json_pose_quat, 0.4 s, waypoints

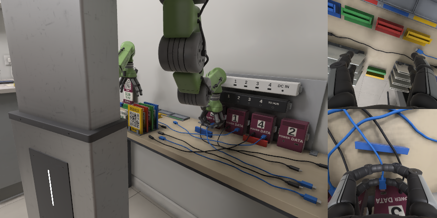R 541 -176 23, 6 4 -100, 27 96 5, 0, tips 18 -4 129, 18 5 129, -18 14 130, -18 -14 130. L 559 342 143, 2 1 -100, 1 -100 -1, 126, tips 18 74 147, 18 -74 147, -18 -74 147, -18 74 147. Base. Camera -404 -408 367, 85 45 -26, 47 -88 2
{"right": {"position": [0.541, -0.176, 0.023], "rotation": [0.025, 0.137, 0.990, 0.022], "gripper": 0.000, "thumb": [0.018, -0.004, 0.129], "index": [0.018, 0.005, 0.129], "middle": [-0.018, 0.014, 0.130], "ring": [-0.018, -0.014, 0.130]}, "left": {"position": [0.559, 0.342, 0.143], "rotation": [0.005, -1.000, -0.006, -0.011], "gripper": 0.126, "thumb": [0.018, 0.074, 0.147], "index": [0.018, -0.074, 0.147], "middle": [-0.018, -0.074, 0.147], "ring": [-0.018, 0.074, 0.147]}, "base": [0.000, 0.000, 0.000]}

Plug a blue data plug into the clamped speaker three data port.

{"right": {"position": [0.552, -0.176, 0.025], "rotation": [0.025, 0.124, 0.992, 0.022], "thumb": [0.018, 0.014, 0.114], "index": [0.018, -0.022, 0.105], "middle": [-0.018, -0.016, 0.106], "ring": [-0.018, 0.016, 0.106]}}
